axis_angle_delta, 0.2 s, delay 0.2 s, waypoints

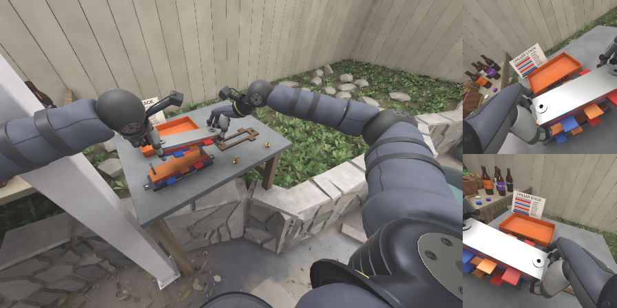R 590 -189 98, -6 44 -90, 99 16 1, 35, tips 15 12 124, 15 80 125, 6 45 63, -10 43 56, -22 42 51. L 559 -5 127, 3 -13 -99, -99 -16 -1, 35, tips 15 -12 124, 15 -80 125, 6 -45 62, -10 -42 56, -22 -41 51. Base. Camera 126 -36 466, 66 -32 -69, -43 -90 0

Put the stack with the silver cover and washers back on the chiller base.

right position: 0.2 -1.7 -0.3; rotation: 0.98 0.15 0.15 3.4; gripper: 2.0; thumb: 0.1 2.0 -0.3; index: 0.2 -2.0 -0.3; middle: 0.0 0.0 0.0; ring: 0.0 0.0 0.0; little: 0.1 0.0 0.0
left position: 0.2 -1.8 0.7; rotation: 0.99 0.16 0.00 3.4; gripper: 2.0; thumb: 0.1 -2.0 -0.3; index: 0.2 2.0 -0.3; middle: 0.0 0.1 0.1; ring: 0.0 0.1 0.1; little: 0.1 0.1 0.1
base: 0.0 0.0 0.1
